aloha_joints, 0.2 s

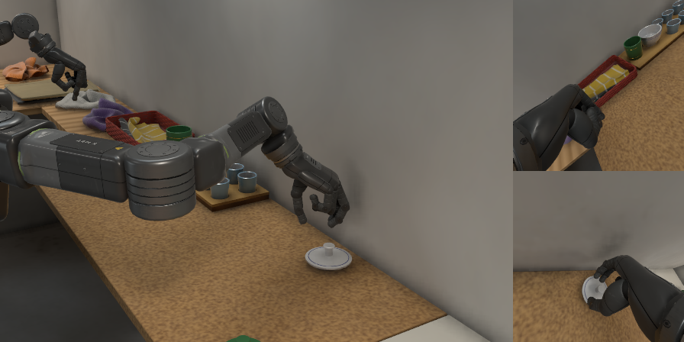R joints 108 81 -95 100 -124 79 -106, 510 -533 76, 2 1 -100, 62 -78 0, 39, tips 15 20 124, 24 74 125, 6 74 125, -10 40 66, -22 39 60. L joints 105 72 -79 95 100 -68 -2, 539 354 153, -5 -9 -99, -90 44 0, 0, tips 21 -44 81, 17 -48 125, 6 -43 74, -10 -40 66, -22 -39 60. Torso joints 168. Base. Camera -392 -1237 602, 68 65 -35, 69 -72 0
[1.830, 1.256, -1.387, 1.652, 1.740, -1.179, -0.029, 0.00, 0.021, -0.044, 0.081, 0.017, -0.048, 0.125, 0.006, -0.043, 0.074, -0.010, -0.040, 0.066, -0.022, -0.039, 0.060, 1.877, 1.405, -1.662, 1.739, -2.160, 1.373, -1.847, 0.41, 0.015, 0.020, 0.124, 0.024, 0.074, 0.125, 0.006, 0.074, 0.125, -0.010, 0.040, 0.066, -0.022, 0.039, 0.060, 0.168, 0.000, 0.000, 0.000]

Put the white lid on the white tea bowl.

[1.830, 1.255, -1.387, 1.651, 1.740, -1.179, -0.030, 0.00, 0.021, -0.044, 0.081, 0.017, -0.048, 0.124, 0.006, -0.043, 0.074, -0.010, -0.040, 0.066, -0.022, -0.039, 0.059, 1.837, 1.456, -1.669, 1.683, -2.164, 1.277, -1.911, 0.41, 0.015, 0.020, 0.124, 0.024, 0.075, 0.125, 0.006, 0.074, 0.125, -0.010, 0.040, 0.066, -0.021, 0.039, 0.060, 0.168, 0.000, 0.000, 0.000]
